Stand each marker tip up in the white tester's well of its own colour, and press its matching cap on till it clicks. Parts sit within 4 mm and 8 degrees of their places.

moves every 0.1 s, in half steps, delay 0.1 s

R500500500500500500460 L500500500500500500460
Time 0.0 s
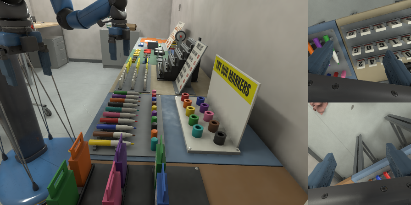C528 R412550369500600500541500591094e340517391 L464551450500600500541500591094e395514483

R494498494499490498460 L495498499501514497460
R484498484495476496460 L485498495501536495460
R471496470491458496460 L473496490504560491460
R461494460487444498460 L466494485506580487460
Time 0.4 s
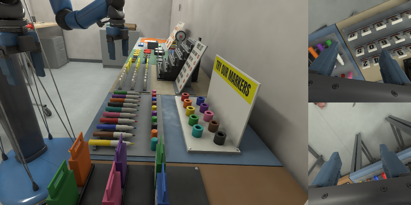C528 R410550366502600498529502596066e338517392 L462550449503600501558498581070e393515483

R457494458486438499469 L463494484508590486464
R456494456484436500500 L463496484510592485500
R458494455483434503500 L463496484512594484500
R459496457481434506500 L463496484514594485500
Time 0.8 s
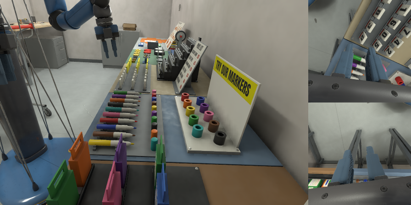C528 R400549356506599489482512598027e330517394 L454549446515599501595485525027e383517486

R459496457479434507500 L463496484519594485500
R456494456479434512500 L463496484521594484500
R456494456478434515500 L462494482521594484500
R458494455479436516500 L462494482522592483500
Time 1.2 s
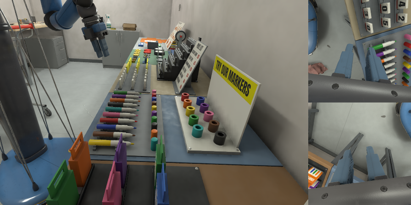C528 R391548346508597477436522573027e323517398 L446548442528596500585475453027e374517492

R458494455479436519500 L463496484524592482500
R459494457478436522500 L463496484526592481500
R457494458480438525500 L465494483528590480500
R456494456480438530500 L465494483529590479500
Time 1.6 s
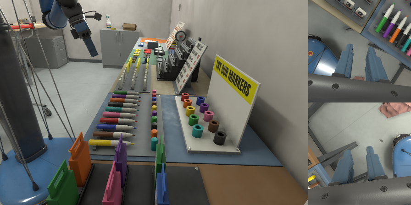C528 R382547336507594466407519530027e318516403 L437547438540591494529481406027e367517501

R463496459481446527500 L468496484528578480500
R471496470485458522500 L472498488521560484500
R481496483493474516500 L484498493513538490500
R493498492497488506500 L495498499504516495500
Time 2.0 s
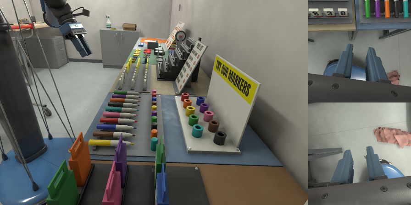C528 R374546329505590457400502493027e316516407 L431546435547587487475499403027e364516509

L500500500
hold
hold
hold
hold
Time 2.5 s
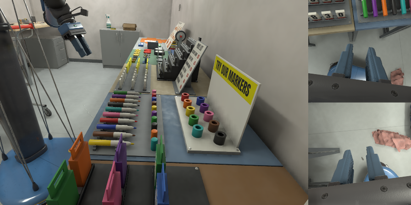C528 R374546328504590456401500490027e316516407 L431546435548587486472500404027e363515510

B503497503
B508493507
B514489512
B520485516
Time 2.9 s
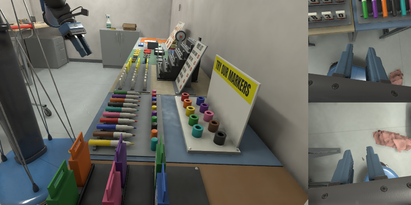C528 R376545327505590456401500488027e317516405 L432546435548586486473499404027e363515509

B525481521
B529477525
B532474528
B535472530
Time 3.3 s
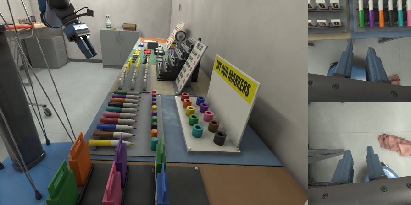C528 R392546317508590457402500482027e326516392 L440546428549587490480500402027e366515499

B538471533
B541469535
B542468536
B542468536
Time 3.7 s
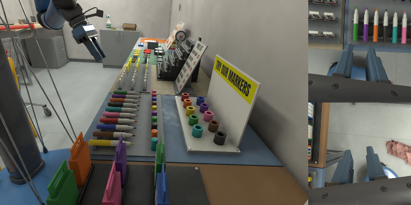C528 R417546304513590458404500472027e343516373 L452546420550586495490500400027e371515483

B542468536
B541468535
B540469534
B537472532
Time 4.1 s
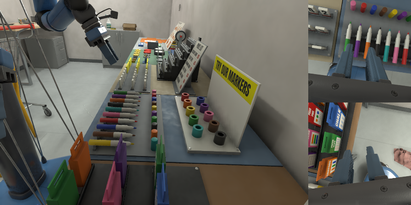C528 R444546294517590460408500461027e363516354 L467546413550587500501500400027e379515466

B534474530
B530476526
B526479522
B521483519
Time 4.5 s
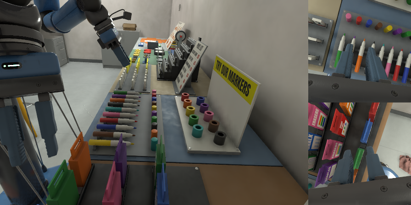C528 R467546288520590461412500453027e382516340 L479546408550587505510500401027e387515454

R496498502 B516487515
B511491510
L496498502500500500500 B506495505
hold
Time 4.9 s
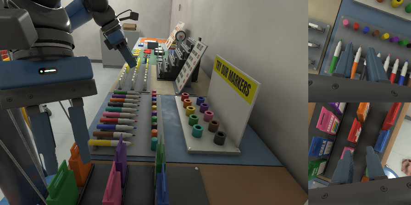C528 R477546286522590462414500450027e391516334 L485546407549587507514500401027e392515447

hold
hold
hold
hold
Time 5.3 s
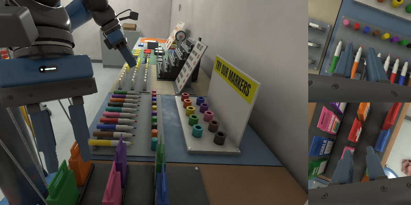C528 R477546286522590462414500450027e392516334 L484546407550587507514500401027e392515447

hold
L498512482499502506500
L493526463499502516500
L489542441498504526500
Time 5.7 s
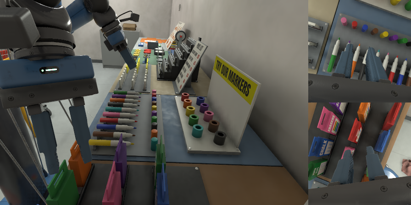C528 R477546286522590462414500450027e392516334 L484548404546588506513500401027e393516446

L487556421497506532500
L484562411497508536500
L484562409497508538500
L484560409497508538500
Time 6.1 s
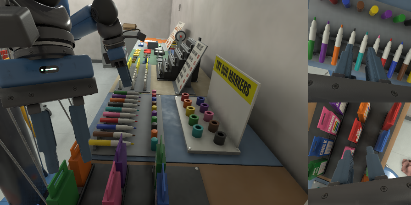C528 R477546286522590462414500450027e392516334 L481561387523597503509501400027e406517438

L482558409495508537500
L482554409495506537500
L484548411497506536500
L488532429497506528500
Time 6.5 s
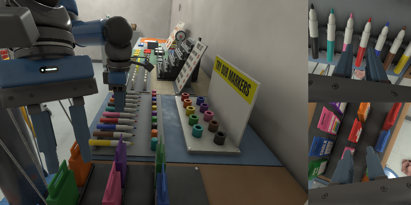C528 R477546286522590462414500450027e392516334 L477574366495600501503501400027e421516423

L492518451496504518500
L496508474
L499502494498500502500
hold
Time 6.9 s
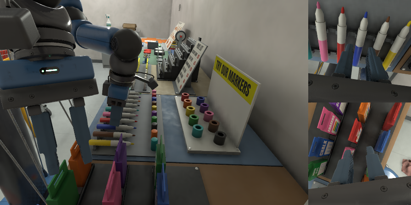C528 R477546286522590462414500450027e392516334 L475578357483599500500500400027e430512414

hold
L498514500501500506500
L496530500501500514473
L496534500499498516500
